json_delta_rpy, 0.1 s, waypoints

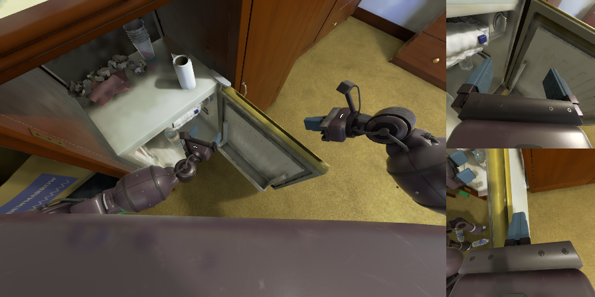R 605 -270 654, 43 57 -70, 75 -66 -9, 0. L 622 74 533, 92 -35 -16, -33 -94 14, 94. Camera 351 1 1070, 36 1 -93, 3 -100 0

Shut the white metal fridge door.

{"right": {"position": {"x": 3.6, "y": 1.9, "z": -7.9}, "rotation": {"roll": -2.1, "pitch": 3.3, "yaw": -0.3}}, "left": {"position": {"x": -15.7, "y": 3.5, "z": 29.1}, "rotation": {"roll": 0.3, "pitch": -0.7, "yaw": -2.4}}}
